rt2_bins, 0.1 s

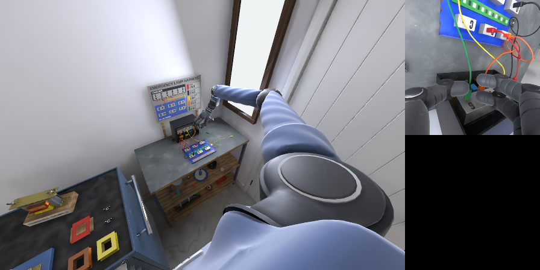R 836 -633 910, 19 54 -82, -3 84 54, 10, tips 0 -17 158, 15 16 160, -15 17 160. Base. Head -41 41. Camera 118 -65 1642, 56 -49 -67, -66 -75 0

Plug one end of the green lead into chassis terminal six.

0 120 124 133 128 128 128 189 128 126 127 128 129 128 128 129 128 128 128 128 128 128
